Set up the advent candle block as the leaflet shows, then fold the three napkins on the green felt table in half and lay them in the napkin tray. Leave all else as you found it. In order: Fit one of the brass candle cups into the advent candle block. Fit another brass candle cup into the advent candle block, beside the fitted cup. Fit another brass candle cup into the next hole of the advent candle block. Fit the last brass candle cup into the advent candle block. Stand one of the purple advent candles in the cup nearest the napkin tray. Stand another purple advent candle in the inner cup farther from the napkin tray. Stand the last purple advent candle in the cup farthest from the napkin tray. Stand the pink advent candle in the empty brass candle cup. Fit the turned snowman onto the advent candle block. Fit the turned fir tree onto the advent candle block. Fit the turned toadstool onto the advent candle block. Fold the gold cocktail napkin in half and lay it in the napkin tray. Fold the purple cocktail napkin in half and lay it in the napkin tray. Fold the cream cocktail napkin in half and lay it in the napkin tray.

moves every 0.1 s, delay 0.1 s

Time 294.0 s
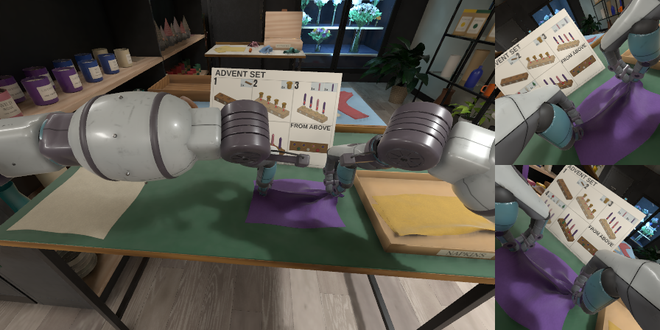C537 R557596351500600500490500600000t521553651i530568654m506565652e653560258 L511596353500600501475500403000t522448651i530430654m507433652e388545316 E504537

R500492500 L499493501
R501492500 L499494501
R501492500 L499493500
R501492500 L499494500
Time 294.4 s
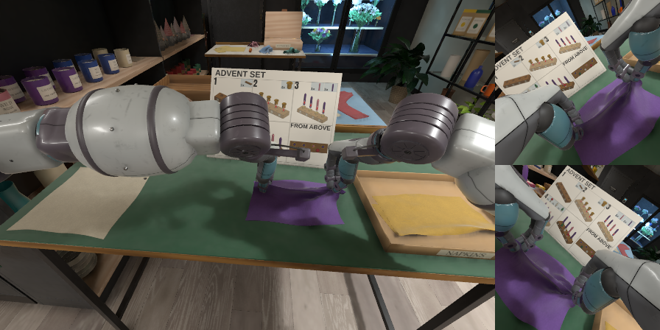C537 R557593351500600500490500600000t521553651i530568654m506565652e653559258 L511593354500600501475501403000t522448651i530430654m507433652e388543316 E504537

R501493500 L499494500
hold
hold
R501500500 L500500500
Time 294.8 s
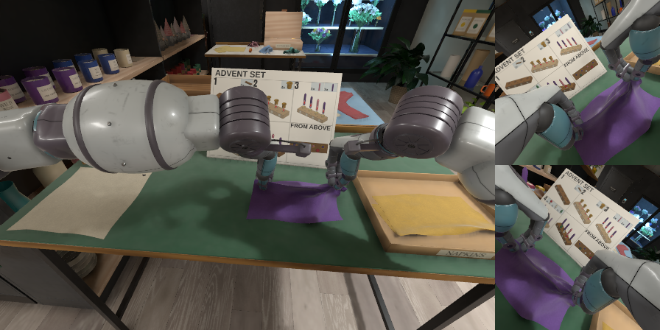C537 R557591351500600500490500600000t521553651i530568654m506565652e653558259 L511591354500600501475501403000t522448651i530430654m507433652e388542316 E504537

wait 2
R500492500 L499492500e499492500
R500483500501500500500 L500484501e498488500
R500475500502500500500 L501475501501500500500e501486501
R501472499502500499500 L502472500502500500500e501485501
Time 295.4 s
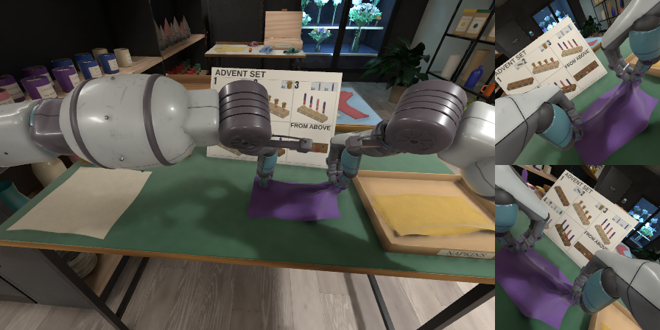C537 R557588350500600501490499600000t521553651i530568654m506565652e653557259 L511588354500600501475501403000t522448651i530430654m507433652e388540316 E504537

R502473499502500499500 L504472500502500500500
R505472501502500500500 L508473501502500500500
R514475502502500500500 L516476502503500500500
R524477503503500500500e510487484 L525477503503500500500
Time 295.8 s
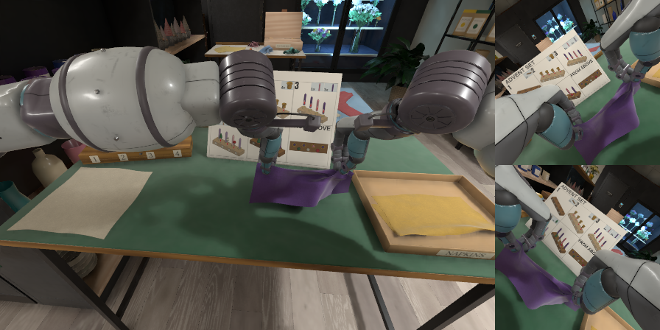C537 R558578351500600504490497599000t521553651i529568654m506565652e654553260 L512578354500600503475503403000t522448651i530430654m507433652e390534317 E504537

R532482504503500500500e514487477 L532482503503500500500
R536486504503500500500 L534486504503500500500e531489513
R535492504503500500500 L534493504503500500500e531491512
R533496505503500500500 L532495506503500500500
